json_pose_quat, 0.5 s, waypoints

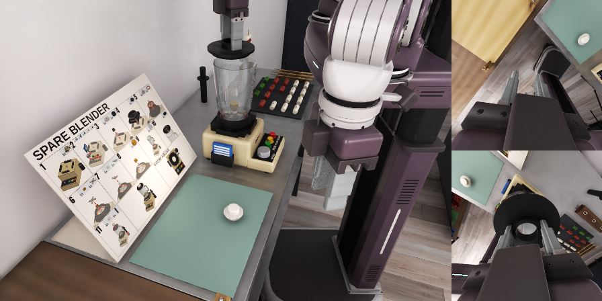R 350 -75 351, 1 0 -100, 43 -90 0, 52. L 210 468 310, 0 -1 -100, 20 -98 1, 32. Base. Camera 348 817 632, 2 -81 -58, -100 -2 -1
{"right": {"position": [0.350, -0.075, 0.351], "rotation": [0.001, 0.975, 0.222, 0.004], "gripper": 0.052}, "left": {"position": [0.210, 0.468, 0.310], "rotation": [0.004, 0.995, 0.099, -0.002], "gripper": 0.032}, "base": [0.000, 0.000, 0.000]}

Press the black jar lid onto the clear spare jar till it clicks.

{"right": {"position": [0.340, -0.054, 0.331], "rotation": [-0.005, 0.975, 0.222, 0.004], "gripper": 0.042}}
